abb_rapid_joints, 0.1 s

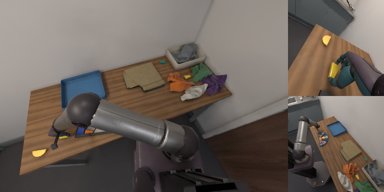R joints -74 66 4 70 33 9 -44, 188 663 32, 0 0 -100, 5 100 0, 31, tips 15 14 124, 16 78 125, 6 44 66, -9 41 58, -21 40 53. Torso joints 755. Base. Camera 7 153 803, 49 -4 -87, -7 -100 0
MoveAbsJ [-73.7,66.0,3.7,70.2,32.5,8.7,-43.6], vmax, fine, tool0;
g_MoveTo 31.3;
Set_thumb [15.0,14.3,124.2];
Set_index [15.5,77.7,125.3];
Set_middle [6.2,43.6,66.2];
Set_ring [-9.5,40.6,58.3];
Set_little [-21.2,39.9,53.1];
Set_torso [755.4];
Set_base [0.0,0.0,0.0];

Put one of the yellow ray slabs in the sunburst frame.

MoveAbsJ [-61.6,58.9,16.5,85.4,34.4,-2.2,-50.6], vmax, fine, tool0;
g_MoveTo 16.3;
Set_thumb [16.0,29.7,122.2];
Set_index [16.8,63.1,123.2];
Set_middle [6.2,43.5,63.2];
Set_ring [-9.5,41.3,56.9];
Set_little [-21.2,40.9,51.1];
